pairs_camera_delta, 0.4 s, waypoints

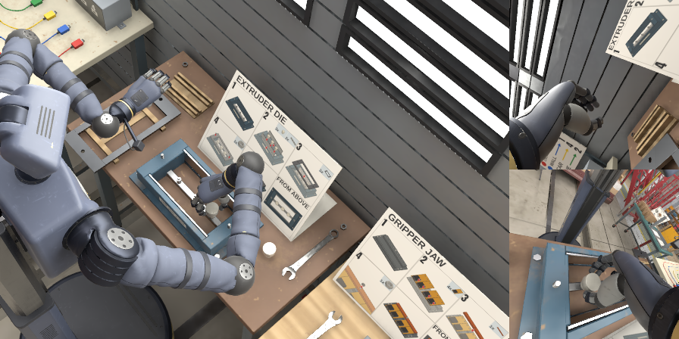R -121 111 1952, -5 49 87, -98 13 -14, 37, tips 15 20 124, 24 72 125, 6 73 126, -10 40 66, -21 39 60. L -269 -239 1989, 24 -38 89, -74 53 42, 20, tips 15 -29 124, 21 -64 125, 4 -64 125, -12 -65 121, -28 -66 109. Base. Camera 2677, 6 -49 -87

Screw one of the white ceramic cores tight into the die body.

R: position x=-1 y=+1 z=+0 rotation rx=-0.7 ry=+3.3 rz=+6.1 grip=-19 thumb thumb_x=+0 thumb_y=+10 thumb_z=-1 index index_x=-1 index_y=-6 index_z=+0 middle middle_x=+0 middle_y=-6 middle_z=-1 ring ring_x=+0 ring_y=+0 ring_z=-2 little little_x=+0 little_y=+0 little_z=-2 | L: position x=+0 y=+0 z=-1 grip=-1 thumb thumb_x=+0 thumb_y=+0 thumb_z=+0 ring ring_x=+0 ring_y=+0 ring_z=+0 little little_x=+0 little_y=+0 little_z=+0 | base forward=+0 left=+0 turn_left=+0.0
